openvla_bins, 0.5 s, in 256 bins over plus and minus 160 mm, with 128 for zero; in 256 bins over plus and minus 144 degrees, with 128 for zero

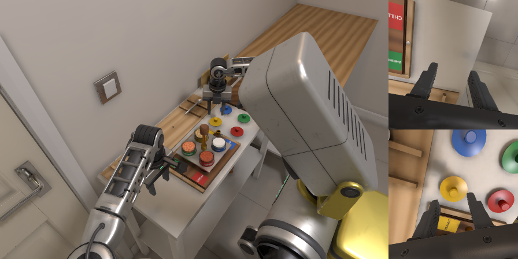R 92 -76 1046, 2 70 72, 99 6 -8, 44. L -106 165 749, 2 69 73, -58 60 -55, 50. Base. Camera 777, -2 -69 -72

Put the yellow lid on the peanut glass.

130 147 149 128 128 128 102 128 128 128 128 128 128 117 128 128 128
